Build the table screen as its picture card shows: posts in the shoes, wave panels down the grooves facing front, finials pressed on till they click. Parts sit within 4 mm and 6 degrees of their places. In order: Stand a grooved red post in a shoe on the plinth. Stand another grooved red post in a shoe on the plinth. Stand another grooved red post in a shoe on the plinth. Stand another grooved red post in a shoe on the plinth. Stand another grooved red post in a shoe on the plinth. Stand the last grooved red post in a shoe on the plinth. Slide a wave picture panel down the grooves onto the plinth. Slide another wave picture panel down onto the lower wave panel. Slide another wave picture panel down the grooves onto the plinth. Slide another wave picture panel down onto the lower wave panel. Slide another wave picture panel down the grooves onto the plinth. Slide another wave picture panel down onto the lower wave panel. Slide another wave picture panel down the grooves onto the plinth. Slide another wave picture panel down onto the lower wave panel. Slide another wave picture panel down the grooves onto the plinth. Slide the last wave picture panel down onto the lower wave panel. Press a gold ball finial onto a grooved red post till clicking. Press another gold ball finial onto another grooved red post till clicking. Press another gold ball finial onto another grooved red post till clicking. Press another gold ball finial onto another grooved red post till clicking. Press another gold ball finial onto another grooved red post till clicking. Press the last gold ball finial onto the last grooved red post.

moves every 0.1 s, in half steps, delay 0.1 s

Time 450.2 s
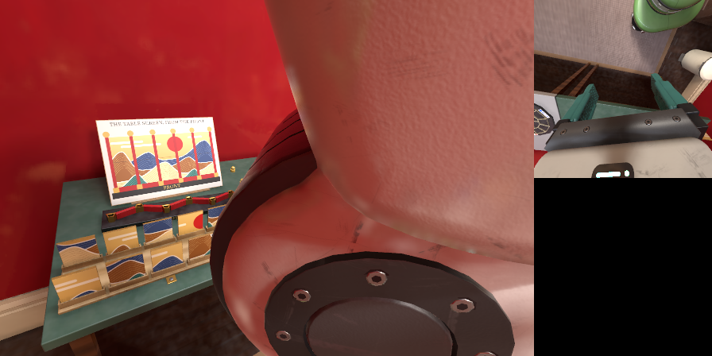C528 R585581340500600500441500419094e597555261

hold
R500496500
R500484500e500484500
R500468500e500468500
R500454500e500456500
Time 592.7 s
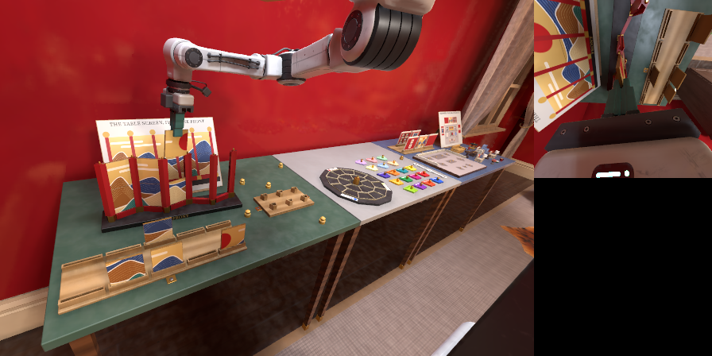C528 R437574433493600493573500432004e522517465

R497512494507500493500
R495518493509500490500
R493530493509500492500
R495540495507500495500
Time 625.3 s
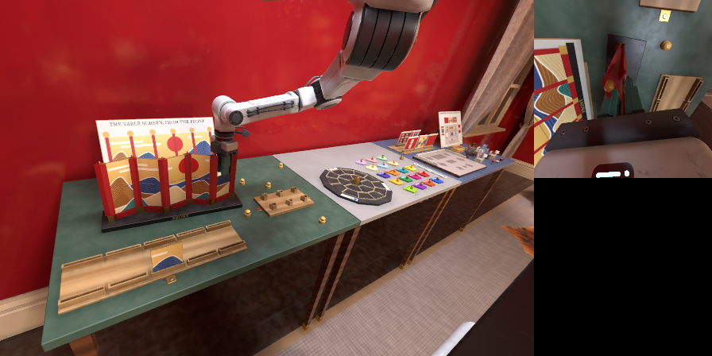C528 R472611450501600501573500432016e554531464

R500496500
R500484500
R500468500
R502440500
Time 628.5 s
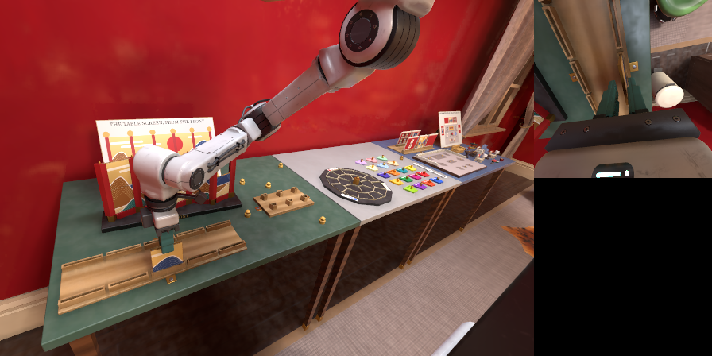C528 R450625363501600500553500415020e503554429

hold
R500500500
R500500500
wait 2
R502498500
R504496497500500502480
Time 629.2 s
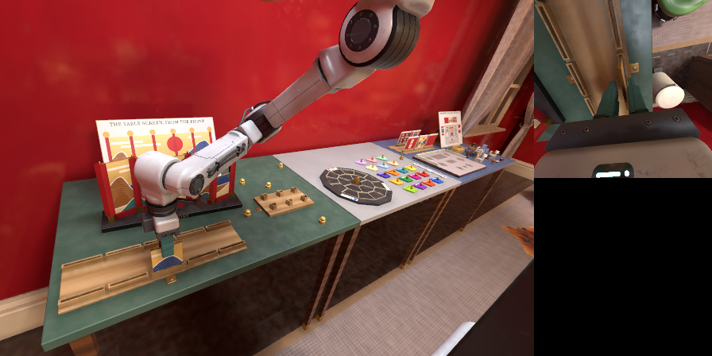C528 R450627363500600500553500415020e503555429

hold
hold
hold
R500500500
hold
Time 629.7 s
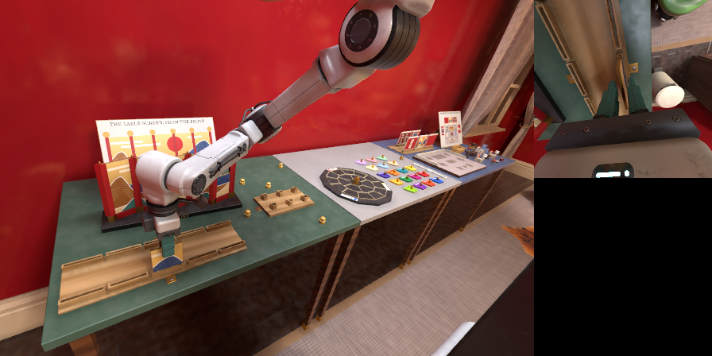C528 R450626363500600500553500415020e503555429

hold
hold
hold
hold
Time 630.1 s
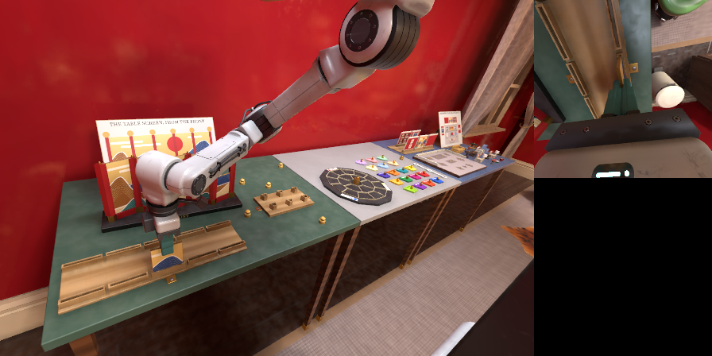C528 R450627363500600500553500415004e503555429

R500498500
R500484500
R500464500
R501436506
R502412514e491468530
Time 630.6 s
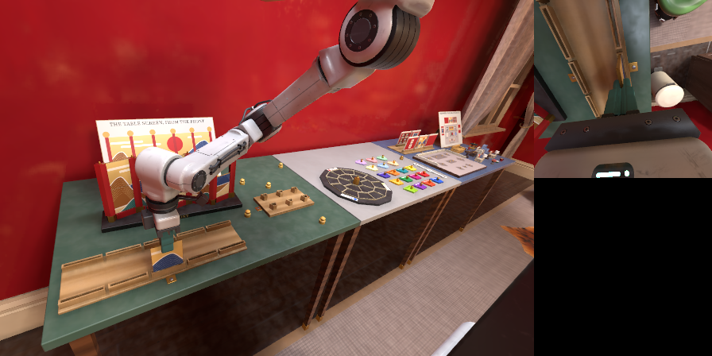C528 R450621363499600500553500415004e503553431

R509402531498498500500e501460544
R515404552498496500500e516458556
R521420576498494500500
R523434589498492500500
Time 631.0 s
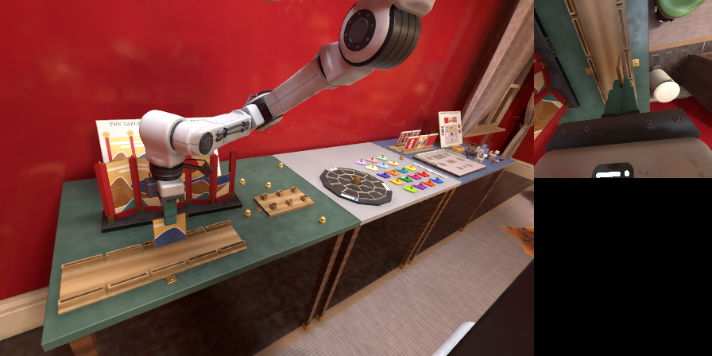C528 R453602371498600499554500416004e507545442

R525446597498490502500
R525450599498490502500
R525452599498492502500
R527452601498492500500
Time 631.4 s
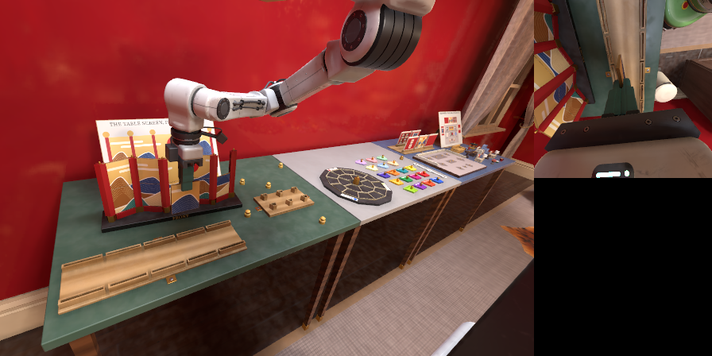C528 R458590392496600497560500420004e522536456

R527452601500492500500e576446552
R527452601500492502500
R525450599498492502500
R525450599496490501500
